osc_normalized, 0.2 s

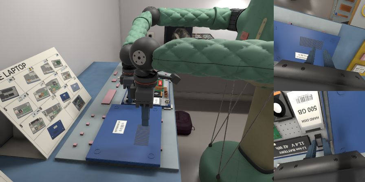R 814 121 40, 0 0 -100, 30 96 0, 21. L 810 420 124, 0 0 -100, 30 95 0, 26. Base. Camera 921 911 467, -15 -89 -44, -98 18 -1

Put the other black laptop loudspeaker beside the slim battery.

[-0.002, 0.001, -0.030, 0.000, 0.000, 0.000, 0.99, -0.003, -0.001, 0.003, 0.000, 0.000, 0.000, 0.53, 0.000, 0.000, 0.000]
